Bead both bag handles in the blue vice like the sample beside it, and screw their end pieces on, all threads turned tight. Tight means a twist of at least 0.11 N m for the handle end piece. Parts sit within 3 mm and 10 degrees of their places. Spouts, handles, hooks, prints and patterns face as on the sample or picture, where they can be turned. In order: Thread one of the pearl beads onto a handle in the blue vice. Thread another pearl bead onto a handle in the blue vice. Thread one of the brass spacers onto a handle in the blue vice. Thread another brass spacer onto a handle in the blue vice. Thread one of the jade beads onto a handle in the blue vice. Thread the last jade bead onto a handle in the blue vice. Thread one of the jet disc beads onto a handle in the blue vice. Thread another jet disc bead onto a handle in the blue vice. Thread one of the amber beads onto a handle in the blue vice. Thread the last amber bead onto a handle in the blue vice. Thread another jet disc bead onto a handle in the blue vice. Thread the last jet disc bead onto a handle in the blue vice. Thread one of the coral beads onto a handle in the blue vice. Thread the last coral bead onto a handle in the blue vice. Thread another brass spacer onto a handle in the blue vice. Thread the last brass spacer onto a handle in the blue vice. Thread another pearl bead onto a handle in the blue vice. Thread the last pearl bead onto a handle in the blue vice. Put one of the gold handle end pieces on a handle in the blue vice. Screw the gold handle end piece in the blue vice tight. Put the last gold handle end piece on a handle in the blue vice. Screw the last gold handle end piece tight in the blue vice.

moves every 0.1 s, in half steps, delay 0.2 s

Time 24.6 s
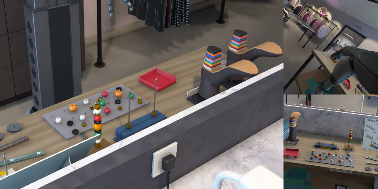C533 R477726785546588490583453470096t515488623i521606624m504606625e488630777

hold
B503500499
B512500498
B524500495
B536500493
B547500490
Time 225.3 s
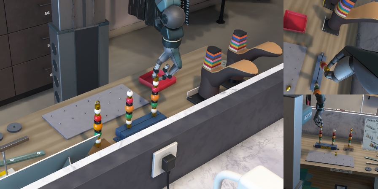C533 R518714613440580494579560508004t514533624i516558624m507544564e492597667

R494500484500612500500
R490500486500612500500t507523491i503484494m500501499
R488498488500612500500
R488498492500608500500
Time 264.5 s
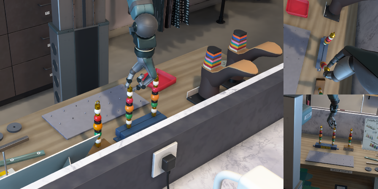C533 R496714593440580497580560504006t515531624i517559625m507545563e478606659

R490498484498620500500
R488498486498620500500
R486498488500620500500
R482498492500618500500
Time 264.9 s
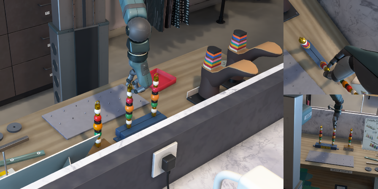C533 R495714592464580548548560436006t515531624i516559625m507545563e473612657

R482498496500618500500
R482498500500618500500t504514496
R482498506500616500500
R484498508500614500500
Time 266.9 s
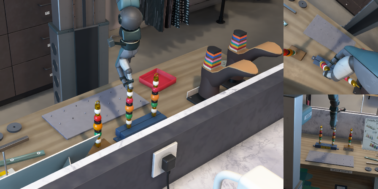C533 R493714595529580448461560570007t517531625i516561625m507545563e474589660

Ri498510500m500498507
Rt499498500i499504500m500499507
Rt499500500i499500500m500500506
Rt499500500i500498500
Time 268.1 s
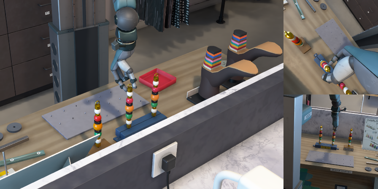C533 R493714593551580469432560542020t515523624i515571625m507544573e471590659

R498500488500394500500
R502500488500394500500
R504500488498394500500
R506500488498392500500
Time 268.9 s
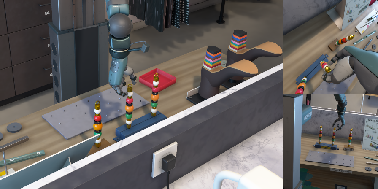C533 R494714592531580552459560432020t515523624i515571625m506543574e469604656

R514500500500386500500
R514500502500384500500
R514500506500382500500
R512500510500382500500
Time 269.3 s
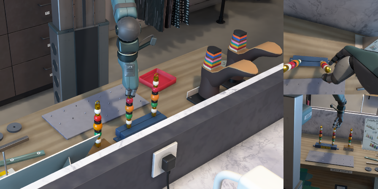C533 R494714592482580558523560424020t515523624i515571625m506543574e473611656

R508500510500384500500
R506500512500384500500
R504500514500386500500
R502498512500394500500
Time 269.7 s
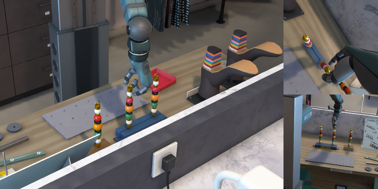C533 R495714592445580524573560468020t515523624i515571625m506543574e477609658

R500498512500408500500t500509500i500492500
R500500510500430500500t500503500i500498500
R502500508500454500500i500499500
R504500504502478500500i500495500
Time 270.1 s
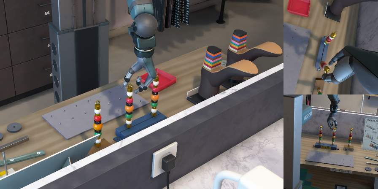C533 R496714593443580481576560525015t515526625i515567625m506543574e479602659

Ri500495500
R500502500500500500500i500495500
R500500500t500504499i500498499
Rt501510498i501493498m500500498
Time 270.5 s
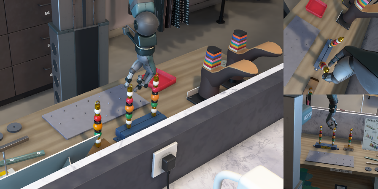C533 R496714594446580473571560537015t515524625i515564626m506544574e479601659

Rt501516496i502488496m500500497
Rt501517496i502488496m500500497
Rt501517496m500500497
Rt503515496i501490497m500500497
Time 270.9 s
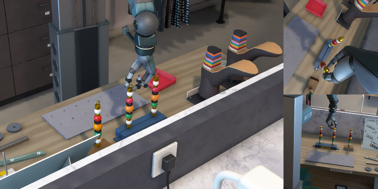C533 R496714594446580473571560536009t515527624i516558624m506544572e479601659

R500500502500512500500t504510497i501492497m500500497
R500498500500528500500t504503500i500497500m501500497
R500498496500552500500t504500500i500499500
R500500492500576500500t504501500m500500499
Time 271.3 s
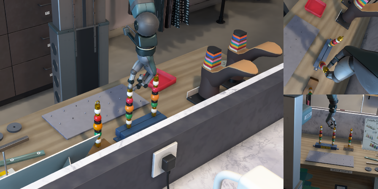C533 R496714593446580474572560534000t512535622i516556623m506544569e479601659

R498502488500596500500t504503500i500497499m500500501
R494500488500608500500
R492500488500614500500t505504500
R490500490500614500500
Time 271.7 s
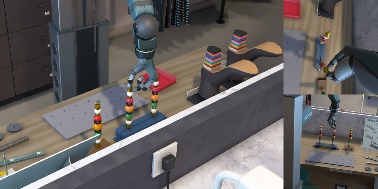C533 R496714592440580504580560495002t511533623i516556624m507544567e478608658

R488502492500614500500
R486502494500616500500t506503500i501497500
R486502498500616500500
R486502500500616500500i500496499
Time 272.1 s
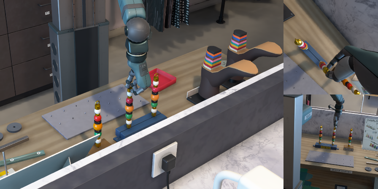C533 R495714591467580551544560433000t509535623i516556624m507544568e473613657

R486502504500614500500t506504500i500496499
R488502508500612500500m500500499
R490500510500612500500t506502500i500498500m500500498
R492502512500612500500t506501500i500499500m500500499
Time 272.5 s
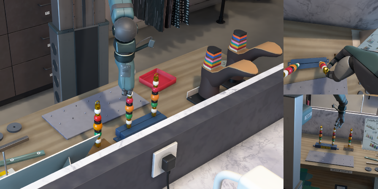C533 R493714591509580560488560421000t509535623i516555624m507544568e469608656

R496502514500610500500t507500501i500499500m500500501
R498502514500606500500t507499501
R502502512500600500500i500499500m500500503
R504502510500594500500i500500499
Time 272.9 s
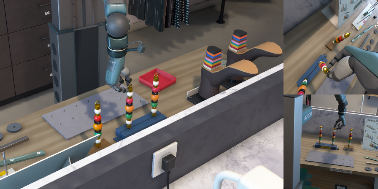C533 R491714592552580530431560460000t509535623i516556625m507544567e467596657

R506502508500576500500t506499501m499500503
R506502504500552500500i500499500
R506502498502530500500t506497501i500501501
R508502494t505492501i499507501m500500502
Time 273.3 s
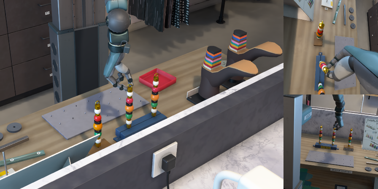C533 R492714594560580494421560507000t510535624i516557625m506544571e469591658

Rt505489501i499512500
Rt505489501i499512500m500500502
R504502496500500500500t505492500i500509499
R500500500t502496500i500504500m500500501
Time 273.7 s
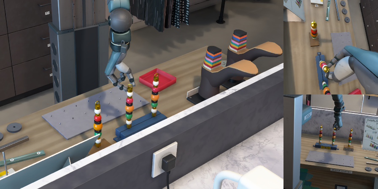C533 R493714593559580490421560514013t513527625i515566626m506544573e469591658

Rt501499500i500501500
Rt500501500
R500500498500496500500i500499500
R500500498500482500500
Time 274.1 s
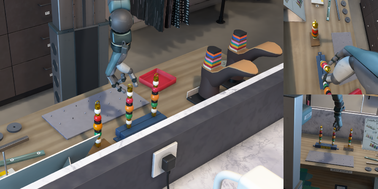C533 R493714593559580490421560514021t516522625i515572625m506544574e469592658

R500500496500462500500
R500500492500436500500
R502500488500414500500
R504500486500400500500
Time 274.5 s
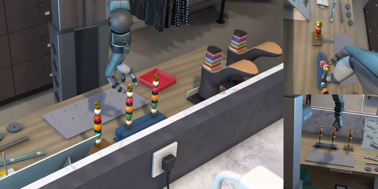C533 R493714593560580502420560498020t516523624i515571625m506544574e469593657

R506500488500390500500
R508500490500386500500
R510500492500384500500
R512500494500384500500
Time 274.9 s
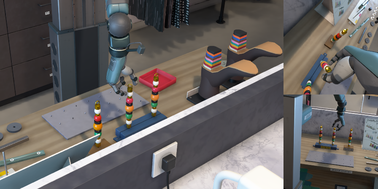C533 R493714592542580543443560444020t516523624i515571625m506544574e468601656

R514500496500382500500
R516500500500382500500
R514500504500380500500
R512500506500380500500
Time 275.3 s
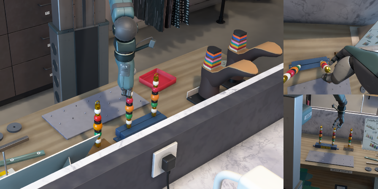C533 R494714592495579560506561421020t516523624i515571625m506544574e471610656

R512500510500380500500
R510500512500380500500
R508498512500380500500
R504500514500380500500
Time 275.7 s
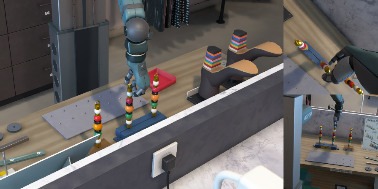C533 R495714592451580535565560454020t516523624i515571625m506544574e476611658

R500500514500382500500
R496500514500384500500
R494498514500384500500
R492500512500386500500
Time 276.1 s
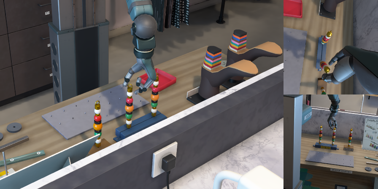C533 R495714593442580484577560521020t516523624i515571625m506544574e479602659

R490500510500390500500
R490500508502398500500
R490498506502410500500t500508500i500492500
R492500506500432500500t499512500i500488500
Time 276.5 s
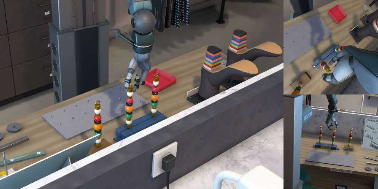C533 R495714594472580446537560571020t516523624i515571625m506544574e478594660

R494500506500456500500t500502500i500498500
R498500504500480500500t500509498i501491498m500500499
Rt502517494i503484494m500500497
Rt502524491i503478491
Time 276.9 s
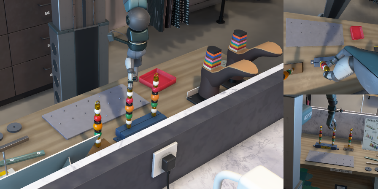C533 R494714595498580440503560580010t515529625i515564626m506544574e477591661

Rt502522492m500500497
Ri503483493m500500497
Rm500500497
R502500502500504500500m500500497
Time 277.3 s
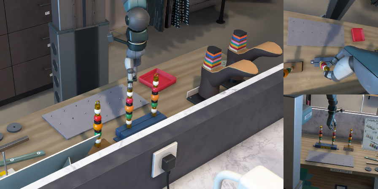C533 R494714595498580440502560580004t516533624i516559624m506544571e477591660

R504500502498518500500
R506500500498538500500m500500497
R510500498498564500500
R514500496498586500500m500500497
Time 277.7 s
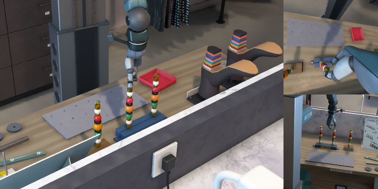C533 R494714595495580441506560580004t516532624i516559624m506544568e477592660

R516500492498602500500
R514500490498610500500
R512500488498614500500t502522492m500501498
R510500486498616500500
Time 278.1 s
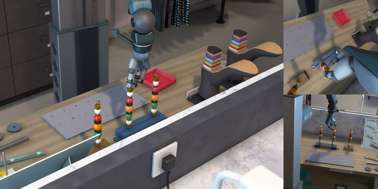C533 R495714594458580457556560558004t515533624i516558624m506544564e479599660

R506500482498616500500
R502500482498618500500
R498500482498620500500t506522492i503485494
R496500482498620500500
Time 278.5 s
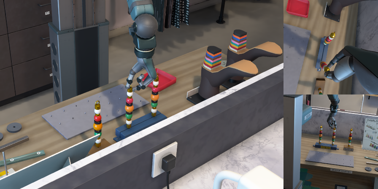C533 R496714593440580504580560496004t512533624i516558624m506545562e478609658

R492500484500620500500
R488500488500620500500
R488500490500612500500
R488500494500598500500t507522492
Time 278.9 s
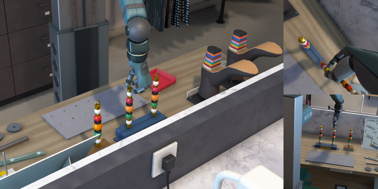C533 R495714592459580544554560442004t512533624i517558624m506545562e474613657

R492500496500574500500
R494500498500548500500t509522492
R498500498502524500500
Rt508515496i501490497
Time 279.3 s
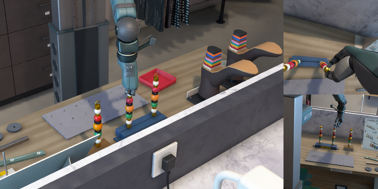C533 R494714591500580560500560420004t510533623i518557624m506545562e470608656

R502500502t502503499i500498499
R502500504t500498500i500502500
Rt500496500i500504500
Rt501492500i500507501m500500501
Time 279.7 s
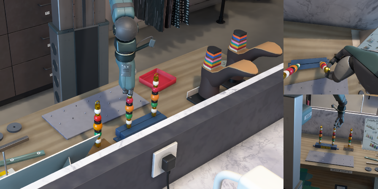C533 R494714591504580560495560420005t510532624i518558624m506545562e470608656

Rt504491500i498512501m500499505
Rt505494500i498510501m500498507
Rt504498501i498505501m500498508
R500490500t502488501i499513501m500500506
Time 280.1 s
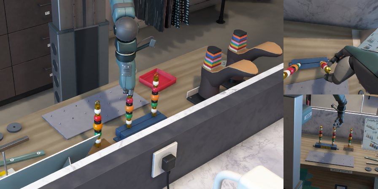C533 R494714592504580560495560420018t512523624i517568625m506544566e470608656

R500476500t501486500i499514500m500501504
R496458510
R491440524
R487434544t500498500m500500501
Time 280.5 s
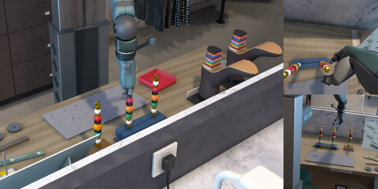C533 R494711592504580560495560420037t515512624i515582626m506544573e470603656

R482440562i500501500
R482456560
R487470542
R493486520
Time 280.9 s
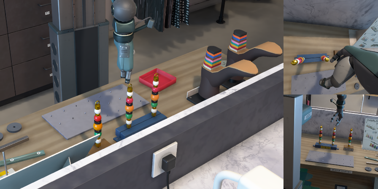C533 R491698602504580560495560420042t515508624i515585625m506544574e469581661

R498496506
hold
hold
R500500500500502500500
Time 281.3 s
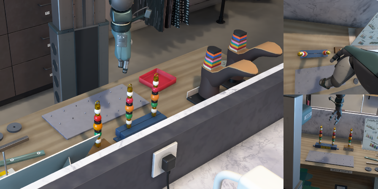C533 R489696606504580560495560420042t515508624i515585625m506544574e468578662

hold
R500500500500500500500
hold
hold
